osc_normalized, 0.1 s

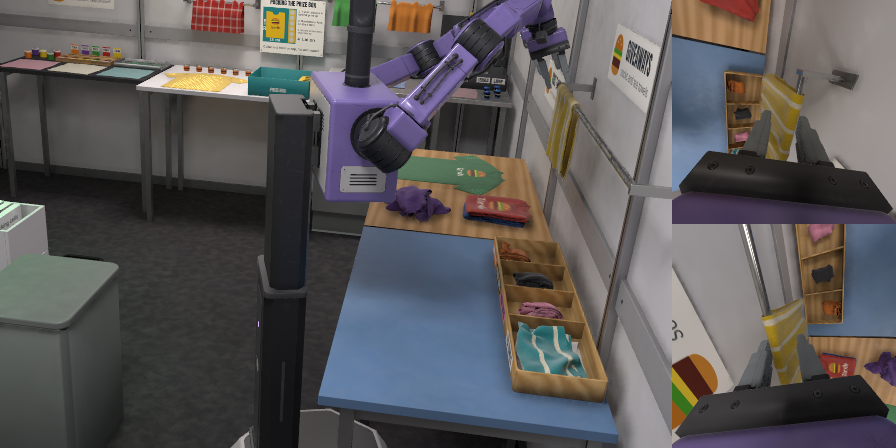R 570 3 1359, 39 -12 -91, -87 28 -41, 36. L 630 187 1359, 38 -13 -91, 87 -28 40, 36. Base. Camera -345 -1804 1709, 19 91 -37, 98 -17 6

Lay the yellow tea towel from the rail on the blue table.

[0.036, -0.014, 0.001, 0.000, 0.008, 0.000, 0.23, 0.035, -0.012, 0.001, 0.000, 0.012, 0.000, 0.23, 0.000, 0.000, 0.000]
